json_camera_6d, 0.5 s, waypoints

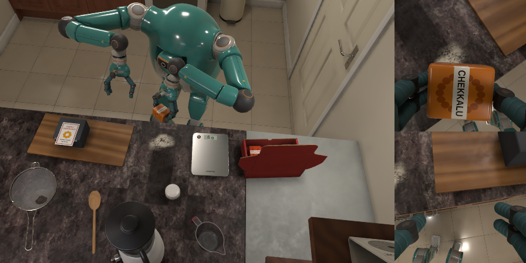R -350 -174 1456, -12 83 55, -98 -19 7, 84, tips 0 -51 145, 12 50 147, -12 50 147. L -154 -84 1418, -30 75 59, -75 -57 34, 61, tips 0 39 145, 12 -39 146, -12 -39 146. Base. Camera 1317, 4 -53 -85
{"right": {"position": [-0.350, -0.174, 1.456], "rotation": [-0.166, 0.525, -0.835, -0.979, -0.191, 0.075], "gripper": 0.084, "thumb": [0.000, -0.051, 0.145], "index": [0.012, 0.050, 0.147], "middle": [-0.012, 0.050, 0.147]}, "left": {"position": [-0.154, -0.084, 1.418], "rotation": [-0.593, 0.337, -0.731, -0.746, -0.573, 0.340], "gripper": 0.061, "thumb": [0.000, 0.039, 0.145], "index": [0.012, -0.039, 0.146], "middle": [-0.012, -0.039, 0.146]}, "base": [0.000, 0.000, 0.000]}

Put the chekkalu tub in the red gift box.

{"right": {"position": [-0.348, -0.174, 1.455], "rotation": [-0.165, 0.525, -0.835, -0.979, -0.192, 0.073], "gripper": 0.084, "thumb": [0.000, -0.052, 0.145], "index": [0.012, 0.050, 0.147], "middle": [-0.012, 0.050, 0.147]}, "left": {"position": [-0.153, -0.083, 1.418], "rotation": [-0.592, 0.338, -0.732, -0.745, -0.574, 0.338], "gripper": 0.046, "thumb": [0.000, 0.028, 0.143], "index": [0.012, -0.029, 0.145], "middle": [-0.012, -0.030, 0.145]}, "base": [-0.014, 0.074, 0.225]}
